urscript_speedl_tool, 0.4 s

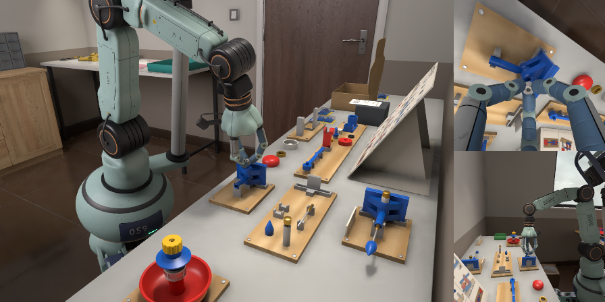R 42 331 739, 13 97 20, 51 -24 82, 9, tips 0 -14 145, 10 6 144, -10 5 145. Base. Camera 1202, -1 39 92, 100 2 0

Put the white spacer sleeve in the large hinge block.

speedl(in_tool([0.002, 0.004, 0.024, 0.02, 0.04, 0.01]), a=5)
rq_move(255)
set_thumb([0.000, 0.000, 0.000])
set_index([0.000, 0.000, 0.000])
set_middle([0.000, 0.000, 0.000])
set_base([0.000, 0.000, 0.000])
